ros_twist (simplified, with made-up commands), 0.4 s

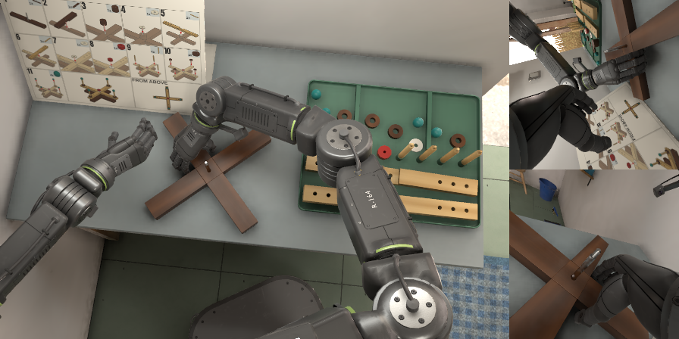R 520 -41 20, -9 -3 -100, -26 97 -1, 63, tips 13 1 104, 18 77 105, 3 76 105, -11 77 102, -23 79 90. L 578 64 174, 83 -21 -51, 26 97 2, 49, tips 13 -8 104, 18 -70 106, 3 -70 105, -10 -71 102, -23 -73 91. Base. Camera 186 -37 1130, 23 -10 -97, -40 -92 0

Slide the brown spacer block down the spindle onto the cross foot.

right_twist: {linear: {x: 0.000, y: 0.000, z: 0.052}, angular: {x: 0.00, y: 0.00, z: 0.00}}
right_gripper: {position: 0.063}
right_thumb: {thumb_x: 0.000, thumb_y: 0.000, thumb_z: 0.000}
right_index: {index_x: 0.000, index_y: 0.000, index_z: 0.000}
right_middle: {middle_x: 0.000, middle_y: 0.000, middle_z: 0.000}
right_ring: {ring_x: 0.000, ring_y: 0.000, ring_z: 0.000}
right_little: {little_x: 0.000, little_y: 0.000, little_z: 0.000}
left_twist: {linear: {x: 0.000, y: 0.000, z: 0.000}, angular: {x: 0.00, y: 0.00, z: 0.00}}
left_gripper: {position: 0.049}
left_thumb: {thumb_x: 0.000, thumb_y: 0.000, thumb_z: 0.000}
left_index: {index_x: 0.000, index_y: 0.000, index_z: 0.000}
left_middle: {middle_x: 0.000, middle_y: 0.000, middle_z: 0.000}
left_ring: {ring_x: 0.000, ring_y: 0.000, ring_z: 0.000}
left_little: {little_x: 0.000, little_y: 0.000, little_z: 0.000}
cmd_vel: {linear: {x: 0.000, y: 0.000}, angular: {z: 0.000}}
